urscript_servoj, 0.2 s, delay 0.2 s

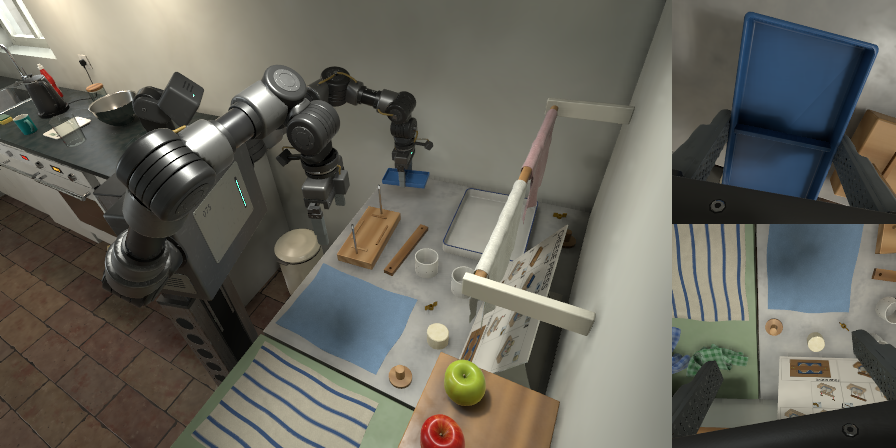R joints 141 8 -104 92 -84 50 170, 451 -75 486, 0 0 -100, 0 100 0, 110. L joints 102 65 -120 80 -71 8 -81, 484 586 116, 1 0 -100, -10 -99 0, 83. Torso joints 761. Base. Camera 714 -653 1026, -30 69 -66, 95 28 -14
servoj([2.4640, 0.1450, -1.8165, 1.6058, -1.4622, 0.8776, 2.9677]) # right
rq_move(0) # right
servoj([1.7756, 1.1294, -2.0956, 1.3878, -1.2467, 0.1414, -1.4149]) # left
rq_move(63) # left
set_torso([0.761])
set_base([0.000, 0.000, 0.0000])

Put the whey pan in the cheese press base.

servoj([2.4683, 0.1436, -1.8187, 1.6006, -1.4650, 0.8823, 2.9615]) # right
servoj([1.8345, 1.0619, -2.0648, 1.4053, -1.3291, 0.1656, -1.0707]) # left
rq_move(75) # left
set_torso([0.759])
